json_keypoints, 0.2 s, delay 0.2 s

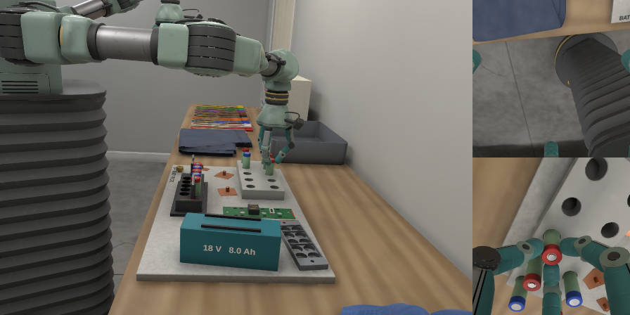R 591 -305 86, 0 0 -100, -91 41 0, 20, tips 0 -18 146, 16 9 147, -16 9 147. L 440 103 330, 0 0 -100, 0 -100 0, 142, tips 0 82 147, 71 -41 147, -71 -41 147. Base. Camera 60 -1074 379, 46 83 -30, 88 -47 6
{"right": {"points": [591.1, -305.1, 206.4, 609.4, -313.2, 86.4, 572.7, -296.5, 86.4], "thumb": [0.0, -17.7, 146.3], "index": [15.8, 9.4, 146.6], "middle": [-16.0, 9.3, 146.6]}, "left": {"points": [440.6, 103.3, 450.5, 440.4, 22.3, 330.5, 440.3, 184.4, 330.5], "thumb": [0.0, 82.0, 146.6], "index": [71.1, -41.0, 146.5], "middle": [-71.1, -41.0, 146.5]}, "base": [0.0, 0.0, 0.000]}

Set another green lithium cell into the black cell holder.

{"right": {"points": [591.4, -304.9, 206.7, 600.5, -308.9, 86.7, 582.2, -300.6, 86.7], "thumb": [0.0, 4.8, 134.2], "index": [-11.7, -6.3, 128.0], "middle": [12.0, -7.3, 127.2]}, "left": {"points": [440.8, 103.5, 450.4, 440.5, 22.4, 330.4, 440.4, 184.5, 330.4]}, "base": [0.0, 0.1, 0.000]}
